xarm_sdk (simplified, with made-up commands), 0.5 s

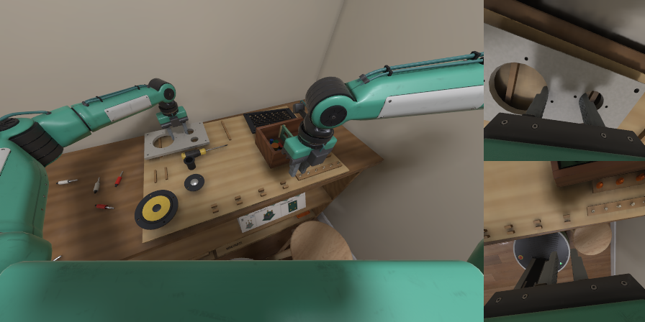R 400 -158 169, 0 0 -100, 35 -94 0, 22. L 697 285 41, 0 0 -100, 51 -86 0, 53. Base. Head 0 50. Camera 132 0 538, 63 0 -77, 0 -100 0
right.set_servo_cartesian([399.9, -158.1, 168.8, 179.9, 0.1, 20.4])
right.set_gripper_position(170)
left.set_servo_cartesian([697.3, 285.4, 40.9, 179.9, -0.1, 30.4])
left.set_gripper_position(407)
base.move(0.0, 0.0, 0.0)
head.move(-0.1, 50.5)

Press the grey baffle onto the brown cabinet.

right.set_servo_cartesian([399.8, -158.0, 169.0, 179.9, 0.1, 20.4])
left.set_servo_cartesian([693.9, 268.1, 94.3, 179.8, 0.1, 24.4])
left.set_gripper_position(332)
base.move(0.1, 0.1, 0.0)
